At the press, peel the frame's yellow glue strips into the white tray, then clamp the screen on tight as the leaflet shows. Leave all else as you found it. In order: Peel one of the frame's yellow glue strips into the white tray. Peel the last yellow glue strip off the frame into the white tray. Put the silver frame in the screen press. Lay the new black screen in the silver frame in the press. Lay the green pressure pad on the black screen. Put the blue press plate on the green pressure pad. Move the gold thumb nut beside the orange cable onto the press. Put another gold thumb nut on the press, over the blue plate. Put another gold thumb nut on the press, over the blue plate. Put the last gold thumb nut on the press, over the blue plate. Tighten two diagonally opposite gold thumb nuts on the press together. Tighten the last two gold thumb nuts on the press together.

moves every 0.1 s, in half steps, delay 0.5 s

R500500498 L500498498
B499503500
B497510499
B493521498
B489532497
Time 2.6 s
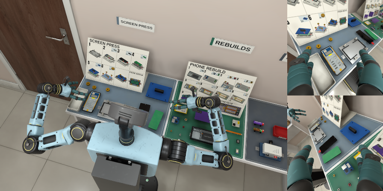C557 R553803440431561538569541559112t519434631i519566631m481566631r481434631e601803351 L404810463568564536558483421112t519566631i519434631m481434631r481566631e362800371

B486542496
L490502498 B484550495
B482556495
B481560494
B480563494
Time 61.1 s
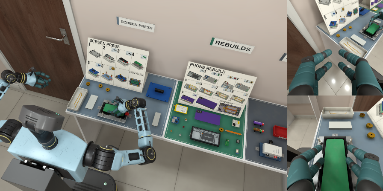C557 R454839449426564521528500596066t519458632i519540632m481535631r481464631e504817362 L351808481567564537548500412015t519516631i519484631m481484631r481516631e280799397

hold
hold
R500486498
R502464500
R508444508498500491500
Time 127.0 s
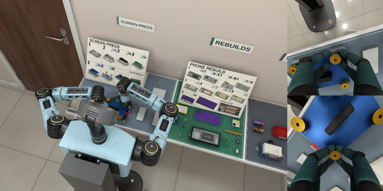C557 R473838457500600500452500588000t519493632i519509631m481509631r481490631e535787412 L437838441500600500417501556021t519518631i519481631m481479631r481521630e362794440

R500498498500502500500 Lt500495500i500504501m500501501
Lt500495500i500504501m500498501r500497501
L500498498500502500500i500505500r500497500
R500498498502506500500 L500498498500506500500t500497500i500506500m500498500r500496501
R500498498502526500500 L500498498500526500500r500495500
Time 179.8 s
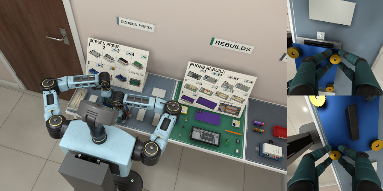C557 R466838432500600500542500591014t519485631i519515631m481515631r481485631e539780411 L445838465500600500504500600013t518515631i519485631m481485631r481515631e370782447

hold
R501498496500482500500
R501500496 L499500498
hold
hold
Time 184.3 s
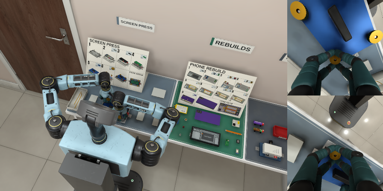C557 R466838432500600500405500470000t519494630i519505631m481506631r481495631e538794408 L444838466500600500423500436000t519504630i519493631m481495630r481506631e370778448

R500498498500470500500t500494501i500506500m500505500r500494500 L500498498500470500500t499507500i500495499m500493500r500505499
R500498498500440500500t500492500i500509500m500508500r500491500 L500498498500442500500t500510501i500492500m500491501r500508501e502498500
R500498498500406500500t500493501i500509501 L500496498500406500500t500509501
R500498498500382500500i500508501m500507501r500493501 L501498496500380500500t500506501r500506501
R500498498502366500500i500503500m500503500r500497500 L501498496500364500500t500502500r500503500
R500498498502360500500r500499500 L500500498500360500500r500501500
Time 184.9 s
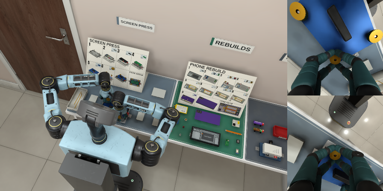C557 R466838432500600500405500469000t519493630i519506630m481506631r481494631e538794408 L445838466500600500424500435000t519506630i519493631m481494630r481507630e370778448

R500498498500356500500i500499500 L500500498500358500500t500499500e502502500
R500498498500356498500 L500500498500358500500
R500500498500356500500 L500498498500356500500
R501500496500358500500 L499498498500356502500
R500498498500358500500 L499498498500356502500
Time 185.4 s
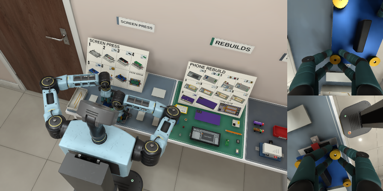C557 R466838432500600500451500413014t519486631i519516631m481515631r481485631e538791409 L445838466500600500488500401014t519515631i519485631m481486631r481515631e370778448

R500498498500358500500 L501498496500358502500
R500498498500356500500 L501498496502358500500
R500500498500356500500 L500498498502358500500e502502500
R501500496502356500500 L500498498500356500500
R500498498502358500500 L500500498500356500500
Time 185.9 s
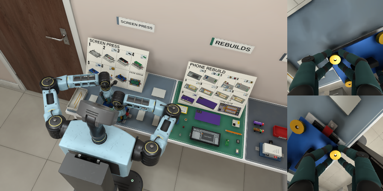C557 R466838432500600500551500414013t519486631i519515631m481515631r481485631e539787410 L445838466500600499580499439013t519515631i519485631m481486631r481515631e370779447

R500498498500358500500 L500500498500356502500
R500498498500358500500 L500500498500358502500
R500498498500356500500 L500498498500358502500e504504501
R500498498500356500500 L500498498500358500500
R500500498500356500500 L501498496500356500500
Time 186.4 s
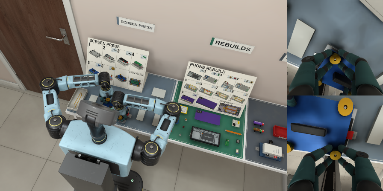C557 R466838432500600500600500500013t519486631i519515631m481515631r481485631e539783410 L444838466501600500593500538013t519514631i519485631m481486631r481515631e370780447

R500500498500358500500 L501498496500356500500
R500500498500358500500 L500500498500356502500
R500498498500358500500 L500500498500358502500e504504501
R500498498500356500500 L500498498500358500500
R500498498500364500500 L500498498500364500500
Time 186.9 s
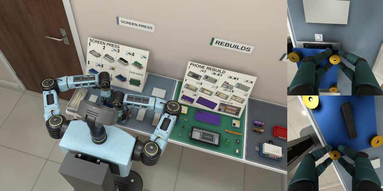C557 R466838432500600500551500586013t519486631i519515631m481515631r481485631e539780411 L445838466500600500515500599013t519514631i519485631m481486631r481515631e370782447

R501500496500402500500 L500498498500402500500
hold
L500500498500482500500
R500498498500496500500
hold
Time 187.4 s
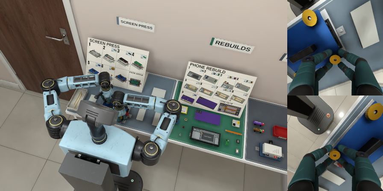C557 R466838432500600500452500587013t519486631i519515631m481515631r481485631e539778411 L445838465500600500422500563013t519514631i519485631m481486631r481515631e370783447

R500498498
hold
Rt500506500i500495500m500496500r500505500 Lt500495500i500505500m500504500r500495500
R500502498
R500502498500502498500i500495500m500496500r500505500 Lt500495500i500505500m500505500r500495500
Rt500506500i500495500m500496500r500505500 L501500496502502500500t500495500i500505500m500505500r500495500
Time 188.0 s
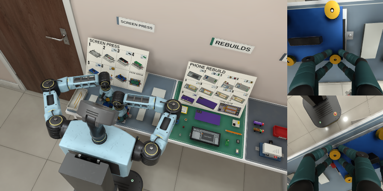C557 R466838432500600500426500567013t519486631i519515631m481515631r481485631e539778411 L445838466500600500406500534013t519514631i519485631m481486631r481515631e370784447

R500500498500504500500i500495500m500496500r500505500 L501500496502504500500t500494500i500505500m500505500r500495500
R500498498500504500500i500495500m500496500r500501500 L500500498500506500500i500505500m500505500r500495500
R500498498500518500500i500500499m500495500 L500498498500518500500t500497498i500504498m500504498r500495498
R500500498500542500500t499503499i500498499m500499500r500503499 L500498498500540500500t500492496i500512494m500512495r500487494
R500500498500574500500t499507497i500490496m500493497r500510496 L500498498500572500500t500487494i500519491m500518491r500481491
R500500498502604500500t500511494i500484493m500487493r500516493 L500498498500604500500t500490496i500515493m500514493r500485493
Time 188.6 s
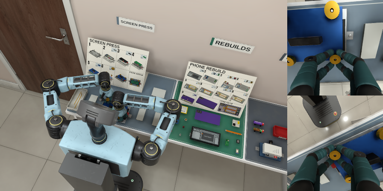C557 R466838432500600500426500568001t519492631i519509631m481511631r481490631e539778411 L445838466500600500406500535003t519509631i519490631m481491631r481510631e370784447

R500498498502626500500t500513493i500482491m500485491r500517491 L500498498500628500500
R500498498502638500500t500514493i500481490m500483491r500517491 L500498498500638500500t499492496i500514493m500515493r500484492e503488503
R500498498500642500500m500483491r500517491 L500498498500642500500t499491495i500516491m500517491r500482490
R500498498500644500500 L500498498500644500500t499490494i500518490m500518490r500480489
R500498498500644500500 L500498498500644500500
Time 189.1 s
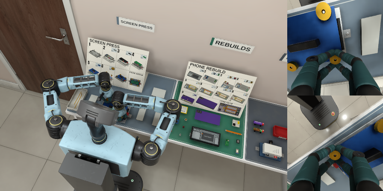C557 R466838432500600500442500582000t519494632i519508631m481508631r481492631e539778411 L445838465500600500415500553000t519503630i519496630m481495631r481506631e370784447

R500498498502644500500 L500498498500644500500
R500498498502642500500 L500498498500644498500
R500498498502642500500 L500498498500644498500
R500498498500644500500 L501498496500644498500
R500498498500644500500 L501498496502642500500e501488502
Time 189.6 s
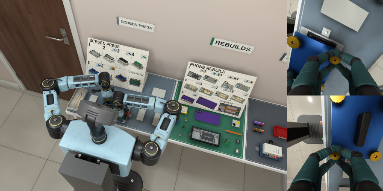C557 R466838432501600500534500594000t519498630i519504630m481506630r481495630e539780411 L444838465500600499496501600000t519502630i519495630m481495631r481506631e370782447

R500498498500644500500 L500498498502642500500
R500498498500644500500 L500498498500642500500
R500498498500644500500 L500498498500644500500
R500498498500642500500 L500498498500644500500
R500498498502642500500 L500498498500644500500
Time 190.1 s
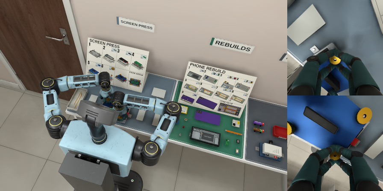C557 R466838432500600500598500518000t519498630i519504630m481506630r481495630e539783410 L445838466500600499584500554000t519501629i519495631m481495631r481506631e370781447

R500498498500644500500 L500498498500644500500
R500498498500644500500 L500498498500644500500
R500498498500644500500 L500498498500644500500
R500498498500642500500 L500498498498642500500e502492500
R500498498500644500500e493524496 L500498498498642500500
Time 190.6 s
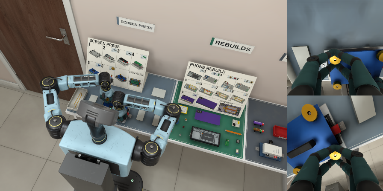C557 R466839432500600500565500424000t519498630i519504630m481506630r481496630e539786410 L445838465500600500589500455000t519501629i519495631m481495631r481506631e371779447

R500498498500644500500 L500498498500642500500e502492500
R500498498500644500500 L501498496500644500500
R500496498500618500500 L500498498500620500500
R500498498500574500500 L500498498500576500500
hold
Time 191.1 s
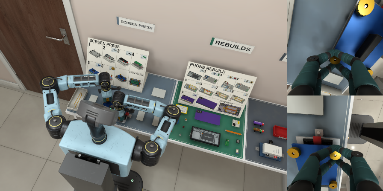C557 R466839432500600500468500405000t519498630i519504630m481506630r481496630e539789409 L445838466500600500506500400000t519501629i519495631m481495631r481506631e371779447

Rt499509495i500485492m500485492r500514492 Lt499493497i500516491m500515492r500483491
Rt499507496i500488493m500488494r500511494 Lt499495498i500513493m500513494r500486493
hold
Ri500488494
Rt499502498i500493496m500493496r500506496 L500498498500498500500t500499499i500507496m500508496r500491495
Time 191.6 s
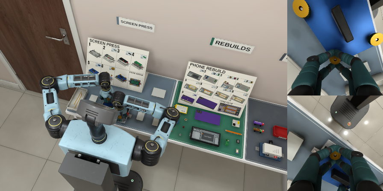C557 R466839432500600500406500467000t519498630i519504630m481506630r481496630e538793408 L445838465500600500425500434000t519501629i519494631m481495631r481506631e371778448

R500496498500494500500t499494500i500503499m500501499r500497499 L500498498500494500500t500507501i500498500m500498499r500501499
R500496498500470500500t499488502i500509501m500507501r500491501 L500498498500470500500t500512502i500491501m500492500r500508500
R500496498500440500500t500487502i500511501m500507501r500491501 L501498496500440500500t499513502i500489501m500491500
R500498498500406500500t500489501i500510501m500507501r500491501 L501498496500406500500t499511501i500489501m500492501r500507500
R500500498500380500500t500495501i500506501r500496501 L501498496500380500500t500504500r500505500
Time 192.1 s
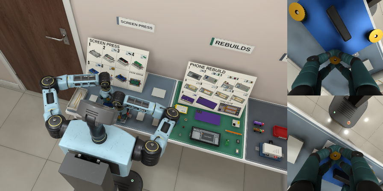C557 R466839432500600500404500471000t519498630i519505630m481507630r481495630e538794408 L445838466500600500422500437000t519502629i519495630m481495631r481506631e371778448

R500500498500366500500t500499500i500502500m500502500 L500498498500366500500i500498500r500502500
R500500498500360500500t500501500i500499500 L500498498500360500500t500498500i500501500
R500498498500358500500t500502500 L499498498502358500500
R500498498500356500500 L499500498502356500500
R500498498500356500500t500501500 L499500498500356500500e502500500
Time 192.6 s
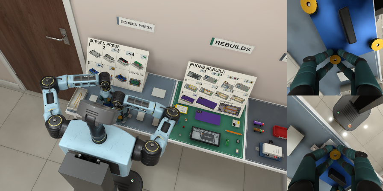C557 R466838432500600500416500445012t519485631i519513631m481513631r481487631e538792408 L445838465500600500443500418012t519515631i519486631m481487631r481513631e371778448

R501500496500356500500 L500500498500356500500
R500500498500358500500 L500498498500358500500
R500498498500358500500 L501498496500358500500
R500498498500358500500 L501498496500358500500
R500498498500356500500 L500498498500356500500
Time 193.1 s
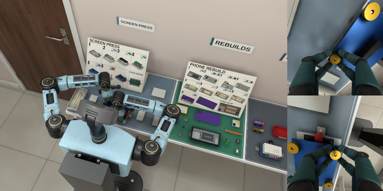C557 R466838432500600500501500400013t519485631i519515631m481515631r481485631e539788409 L445838465500600500539500408014t519515631i519485631m481485631r481515631e370780447

R500500498500356502500 L500498498500356502500
R500500498500356500500 L500500498500356502500
R501500496500358500500 L502500499501356502500
R501498496500358500500 L500500498502358500500
R500498498500358500500 L500498498502358500500
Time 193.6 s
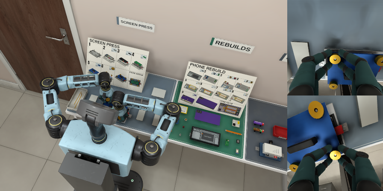C557 R466838432501600500587499450013t519486631i519514631m481515631r481485631e539784410 L444838465500600500599500486013t518514631i519485631m481485631r481515631e370781447

R500498498500356500500 L500498498500358500500e502502500
R500500498500356500500 L500498498500356500500
R500498498500356500500 L500498498500356500500
R500498498500358500500 L500498498500356500500
R500498498498358500500 L500500498500358500500
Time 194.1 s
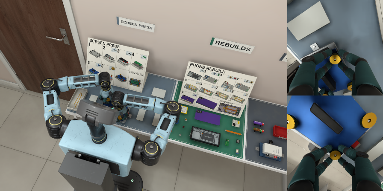C557 R466838432501600500587499549013t519486631i519514631m481515631r481485631e539781411 L445838466500600500562500579013t518514631i519485631m481485631r481515631e371783447

R500500498498356500500 L500500498500358500500
R500500498500364500500 L501500496500364500500
R500500498500402500500 L501498496500402500500
R500498498500448500500
L500498498500482500500
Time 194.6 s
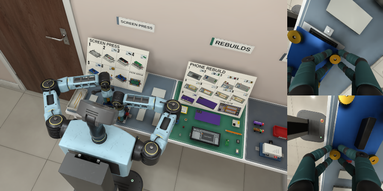C557 R466838432500600501501499600013t519486631i519514631m481515631r481485631e539778411 L445838466500600500463500593013t518514631i519485631m481485631r481515631e370784447

hold
hold
hold
R501500496t500505500i500496500m500495500r500506500 L500500498t500495500i500505500m500506500r500495500
hold
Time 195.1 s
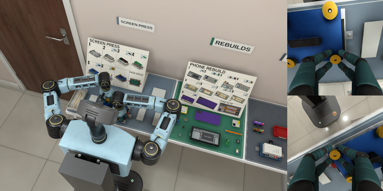C557 R466838432500600500427500568013t519486631i519514631m481515631r481485631e539777411 L445838465500600500407500536013t518514631i519485631m481485631r481515631e371786446

R501500496500502500500t500505500i500496500r500506500 L500500498500502500500t500495500i500505500
Rt500505500i500496500m500495500r500506500 Lt500495500i500505500m500506500r500495500
R500500498500504500500t500505500i500496500m500495500r500506499 L500500498500504500500t500500499i500505500m500506500r500495500
R500500498500510500500t500505500i500496500m500499500 L500500498500510500500t500501500i500505500r500495500
R500500498500530500500i500495500m500501500 L500500498500530500500t500499500i500503500m500502499r500497500
R500500498500556500500t500506497i500493497m500492496r500509496 L500498498500556500500t500489496i500514493m500514492r500487493
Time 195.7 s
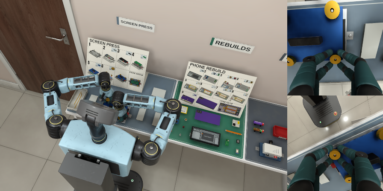C557 R466838432500600500426500567007t519489631i519512631m481512631r481488632e539777411 L445838466500600500406500534007t518511631i519488631m481488631r481512631e371786446

R500500498500590500500t500515492i500479489m500477488r500522488 L499498498500590500500t500481490i500525484m500526483r500475484
R500500498502616500500t500523485i500469478m500466478r500532477 L499498498500616500500t500479488i500529479m500530479r500470479
R500498498502634500500t500524484i500466475m500465475r500534474 L500498498500634500500t500479488i500530478m500531478r500469478e501488502
R500498498502640500500 L500496498500640500500t499479487i500532475m500533475r500468476
R499498498500644500500m500468477r500532476 L500496498500642500500
